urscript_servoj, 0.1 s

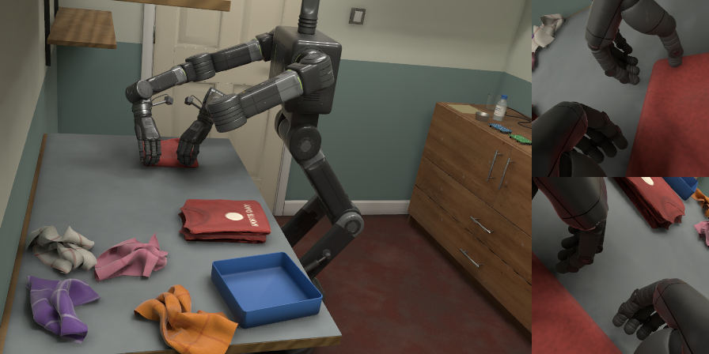R joints 70 -3 -81 42 102 -68 -72, 502 94 38, 1 -4 -100, -31 95 -4, 44, tips 15 17 125, 21 76 125, 4 76 125, -12 77 121, -28 79 109. L joints 69 22 -101 114 41 -109 138, 373 90 37, -2 -2 -100, -71 -70 2, 44, tips 15 -17 124, 21 -77 125, 4 -76 125, -13 -77 122, -28 -79 109. Torso joints 343. Base. Camera 608 1874 784, -26 -88 -40, -97 22 13
servoj([1.2244, -0.0438, -1.4171, 0.7361, 1.7839, -1.1865, -1.2627]) # right
rq_move(137) # right
set_thumb([0.015, 0.017, 0.125]) # right
set_index([0.021, 0.076, 0.125]) # right
set_middle([0.004, 0.076, 0.125]) # right
set_ring([-0.012, 0.077, 0.121]) # right
set_little([-0.028, 0.079, 0.109]) # right
servoj([1.2108, 0.3856, -1.7587, 1.9915, 0.7106, -1.9062, 2.4101]) # left
rq_move(137) # left
set_thumb([0.015, -0.017, 0.124]) # left
set_index([0.021, -0.077, 0.125]) # left
set_middle([0.004, -0.076, 0.125]) # left
set_ring([-0.013, -0.077, 0.122]) # left
set_little([-0.028, -0.079, 0.109]) # left
set_torso([0.343])
set_base([0.000, 0.000, 0.0000])

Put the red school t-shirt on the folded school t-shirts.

servoj([1.2237, -0.0644, -1.4488, 0.7023, 1.7935, -1.1684, -1.2698]) # right
set_index([0.021, 0.077, 0.125]) # right
set_little([-0.027, 0.079, 0.109]) # right
servoj([1.1983, 0.3950, -1.7687, 1.9782, 0.6955, -1.8743, 2.3996]) # left
rq_move(138) # left
set_middle([0.004, -0.077, 0.125]) # left
set_base([0.000, 0.000, -0.0002])
